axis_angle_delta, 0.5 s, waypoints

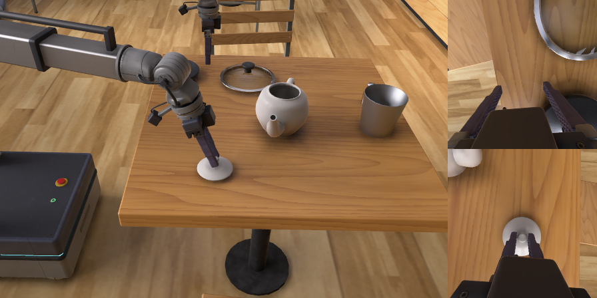R 828 -384 42, 35 -1 -94, -3 -100 0, 21. L 793 170 26, 0 0 -100, 0 -100 0, 80. Camera 845 -1086 658, 1 77 -64, 100 1 2

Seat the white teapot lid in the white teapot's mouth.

right position: 0.0 0.1 0.1; rotation: -0.04 -1.00 0.00 0.1; gripper: 1.2
left position: 0.0 0.0 0.1
